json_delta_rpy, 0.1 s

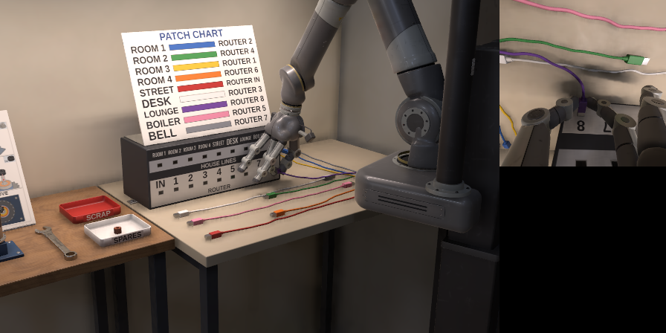R 534 -69 51, 21 0 -98, 20 98 4, 8, tips 0 -17 176, 30 108 170, 0 14 178, -30 115 164. Base. Camera -510 1372 604, 60 -75 -29, -78 -62 0

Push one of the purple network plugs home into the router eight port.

{"arm": {"position": {"x": -0.5, "y": 0.1, "z": -0.4}, "grip": 0.00, "index": {"index_x": 0.0, "index_y": 0.1, "index_z": -1.2}, "ring": {"ring_x": 0.0, "ring_y": -3.2, "ring_z": 1.4}}, "base": {"forward": -0.4, "left": 0.0, "turn_left": 0.0}}
